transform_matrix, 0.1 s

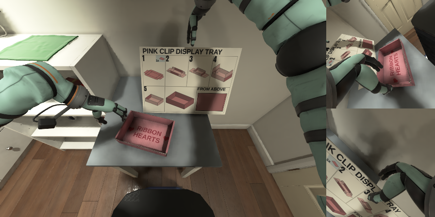R 669 -109 1088, -25 0 -97, 97 -3 -25, 52, tips 13 7 105, 18 73 106, 3 71 106. L 401 175 936, 0 0 -100, -26 97 0, 49, tips 12 -9 104, 18 -71 106, 4 -70 105. Base. Head 0 39. Camera 200 1 1267, 61 0 -79, 0 -100 0
right matrix: 0.031 0.968 -0.248 0.669 1.000 -0.031 0.005 -0.109 -0.003 -0.248 -0.969 1.088; gripper: 0.052; thumb: 0.013 0.007 0.105; index: 0.018 0.073 0.106; middle: 0.003 0.071 0.106
left matrix: -0.966 -0.257 -0.003 0.401 -0.257 0.966 0.004 0.175 0.002 0.005 -1.000 0.936; gripper: 0.049; thumb: 0.012 -0.009 0.104; index: 0.018 -0.071 0.106; middle: 0.004 -0.070 0.105
base: 0.000 0.000 0.000
head: 0.001 0.681

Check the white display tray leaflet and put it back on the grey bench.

right matrix: 0.032 0.966 -0.257 0.665 0.999 -0.031 0.005 -0.109 -0.003 -0.257 -0.966 1.070; gripper: 0.042; thumb: 0.013 0.011 0.105; index: 0.018 0.063 0.106; middle: 0.003 0.066 0.106
left matrix: -0.966 -0.257 -0.002 0.400 -0.257 0.966 0.004 0.175 0.001 0.004 -1.000 0.937; thumb: 0.012 -0.008 0.104; index: 0.018 -0.070 0.105
